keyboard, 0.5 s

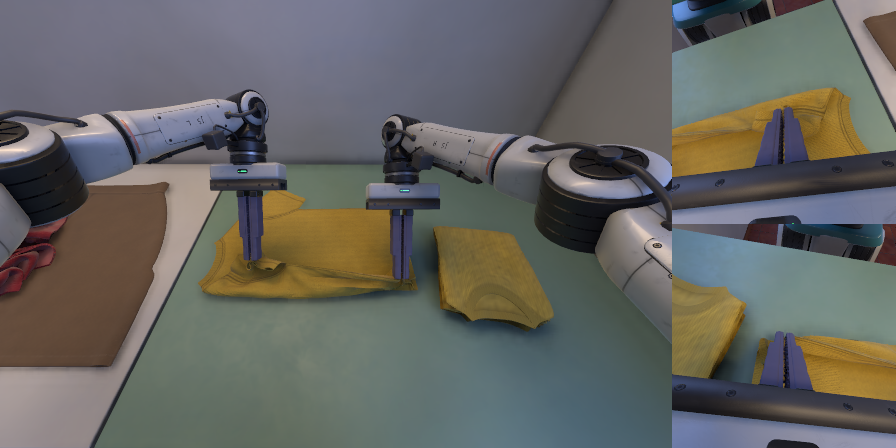R 123 417 287, 0 74 -67, -100 0 0, 3. L -159 391 312, 1 79 -62, -99 9 10, 4. Base. Head 3 45. Camera 1261, 0 71 71, 100 0 0

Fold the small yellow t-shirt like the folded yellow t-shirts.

R> f1 w2 i1 z33 L> d1 f3 w3 z28
